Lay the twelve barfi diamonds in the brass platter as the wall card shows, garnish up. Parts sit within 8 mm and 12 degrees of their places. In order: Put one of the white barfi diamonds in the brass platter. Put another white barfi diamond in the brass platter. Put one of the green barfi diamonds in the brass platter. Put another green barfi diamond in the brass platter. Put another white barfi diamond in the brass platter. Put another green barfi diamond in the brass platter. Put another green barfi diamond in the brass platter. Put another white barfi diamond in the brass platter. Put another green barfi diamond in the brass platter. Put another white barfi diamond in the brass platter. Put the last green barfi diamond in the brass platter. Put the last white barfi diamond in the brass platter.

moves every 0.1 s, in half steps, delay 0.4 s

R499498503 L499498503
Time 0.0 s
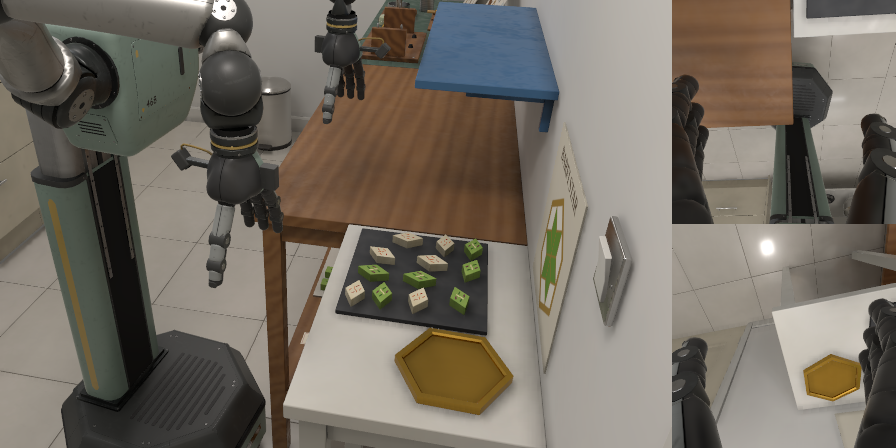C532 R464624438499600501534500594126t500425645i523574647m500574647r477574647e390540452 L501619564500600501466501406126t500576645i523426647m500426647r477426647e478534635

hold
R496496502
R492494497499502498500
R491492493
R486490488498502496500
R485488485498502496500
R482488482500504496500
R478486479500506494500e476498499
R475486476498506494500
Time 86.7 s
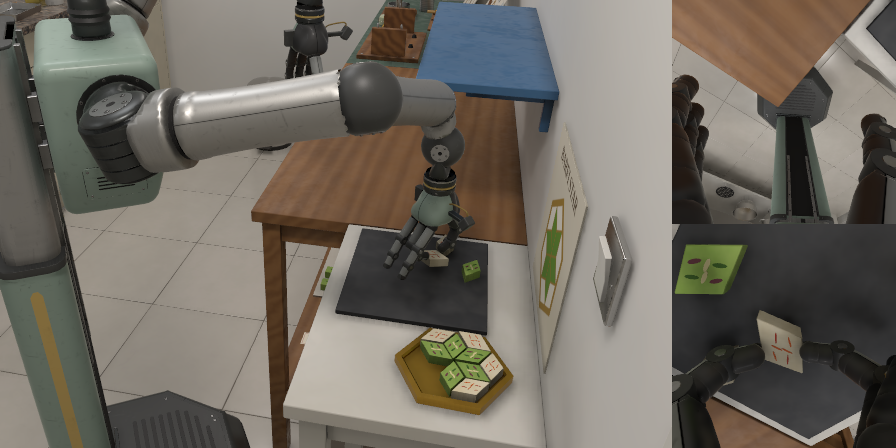C532 R545676508500600500416500446025t500476629i523596635m500519631r477592637e504576454 L485619582500600501535501406126t500576645i523426647m500426647r477426647e421534621

R482492395500510500500e465502415
R480496394500510500500
R480496394500510500500
R482496395499512503500
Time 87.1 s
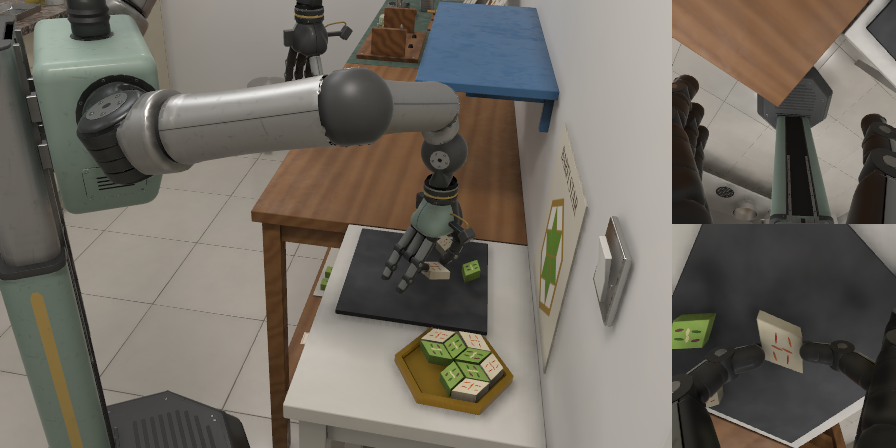C532 R542672489501600500412500453025t500476629i523590640m500519631r477589640e500573438 L485619582500600501535501406126t500576645i523426647m500426647r477426647e421534621

R482498395498510501500
R483500397500510500500
R480502396500510500500
R482502399498510501500
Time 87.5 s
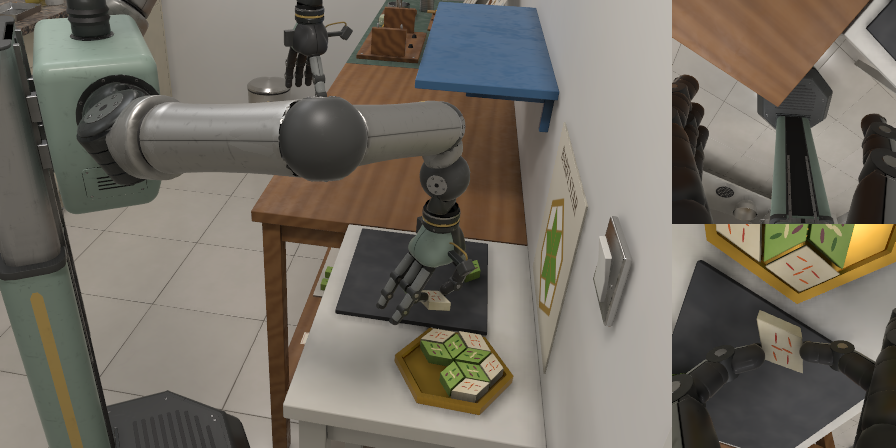C532 R538671465501600500408501460025t500476629i523590639m500519631r477588640e490575418 L485619582500600501535501406126t500576645i523426647m500426647r477426647e421534621

R484504414498510501500
R487506432497510499500e469514472
R491510458497510499500
R496510480500508500500
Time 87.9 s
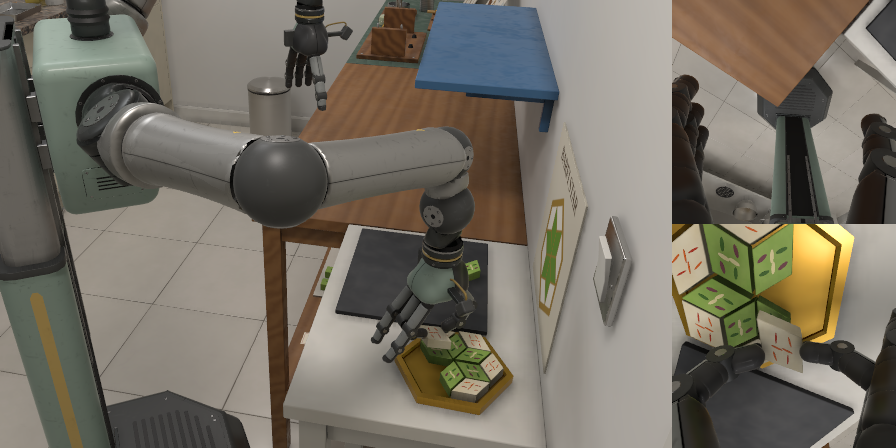C532 R535672443500600501406500467025t500476629i523590639m500519631r477588640e479580403 L485619582500600501535501406126t500576645i523426647m500426647r477426647e421534621

R497506493
hold
hold
hold
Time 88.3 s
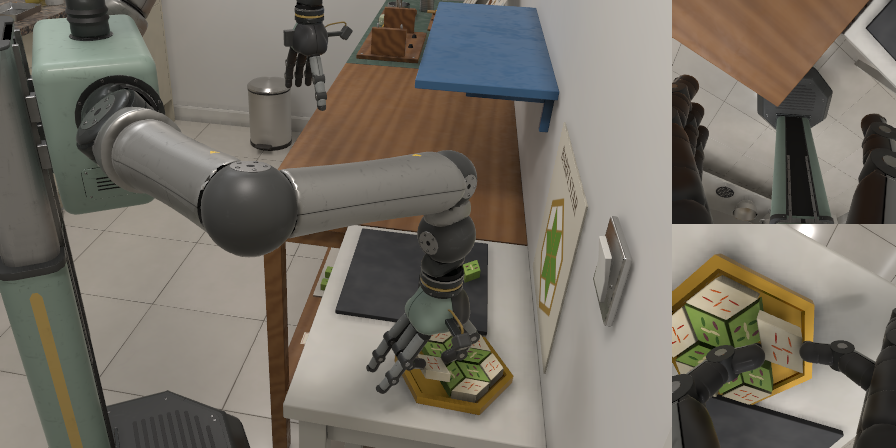C532 R533674429500600500403500474025t500476629i523590639m500519631r477588640e471585396 L485619582500600501535501406126t500576645i523426647m500426647r477426647e421534621

R497504503
R498512505
R497516503
R496518502499498498500
R496516502
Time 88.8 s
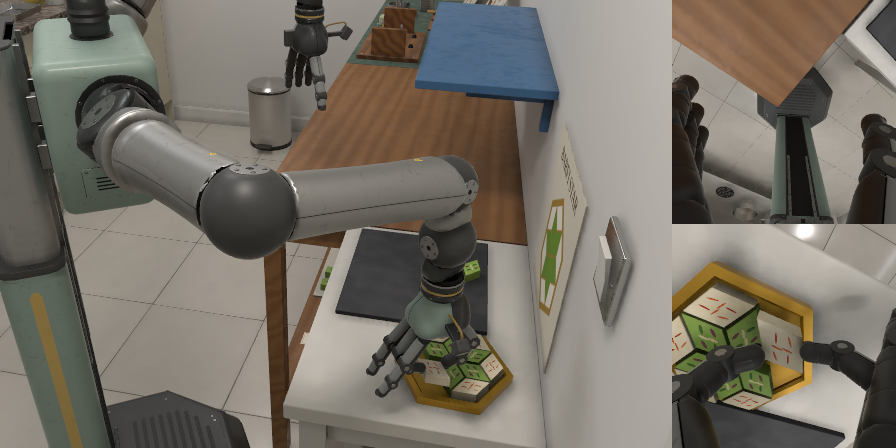C532 R533675429500600500403500475025t500476629i523590639m500519631r477588640e471585395 L485619582500600501535501406126t500576645i523426647m500426647r477426647e421534621

R496512502500500500500t500502499i500504497m500498499
R498506501t500501500i500501499m500499500
Rt500499500i500501500m500501500
hold
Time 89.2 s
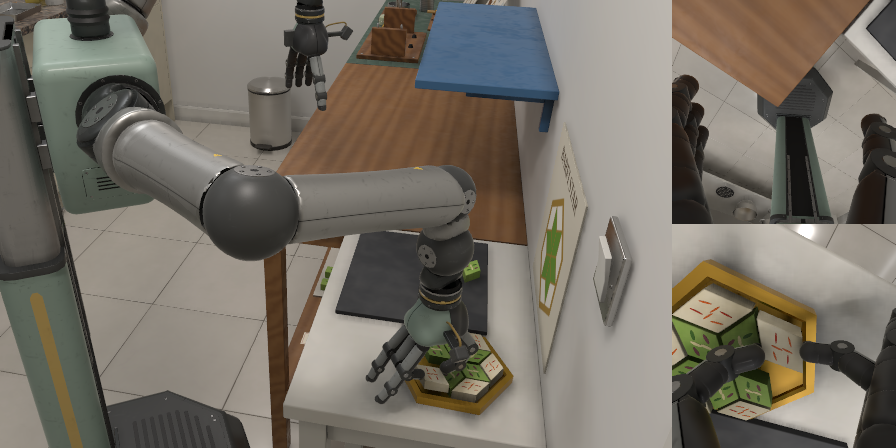C532 R533679429500600500403500474025t500476629i523590639m500519631r477588640e472586396 L485619582500600501535501406126t500576645i523426647m500426647r477426647e421534621

Rt500498500i500502499m500502500
Rt500497500i500506495m500504500r500506496
Rt500498500i500509493r500510493
Rt500499500i500505496r500511492
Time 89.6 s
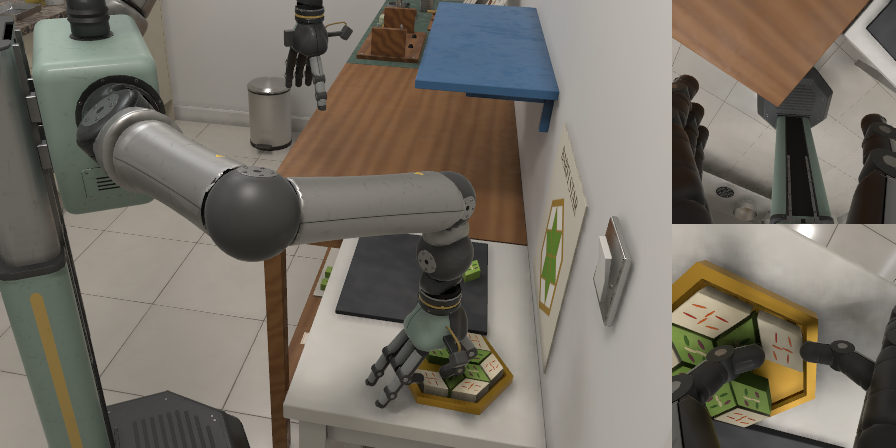C532 R533681429500600500403500474026t500476629i523589640m500520631r477588640e472586396 L485619582500600501535501406126t500576645i523426647m500426647r477426647e421534621

Ri500505496r500508493
Ri500509493r500505496
Rr500503497
hold
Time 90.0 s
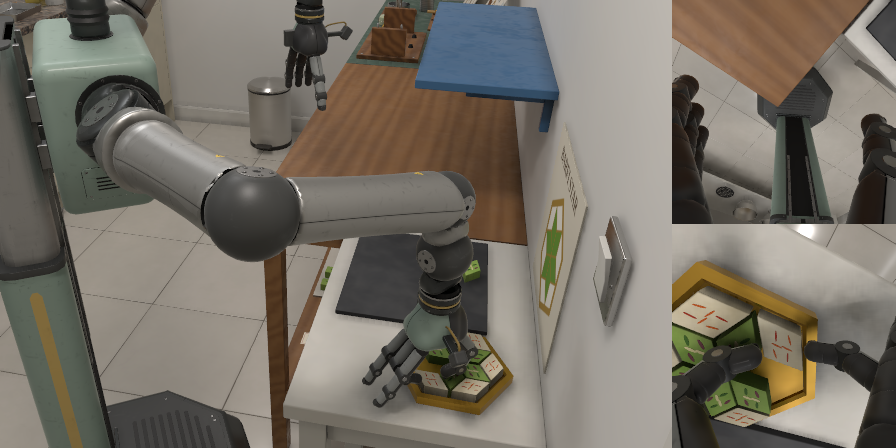C532 R533681429500600500403500474032t500474629i523593637m500523631r477595635e472586396 L485619582500600501535501406126t500576645i523426647m500426647r477426647e421534621

hold
R500486504500502500500i500503497r500504496
R502476510500504500500i500503497r500504496
R509472531500506500500
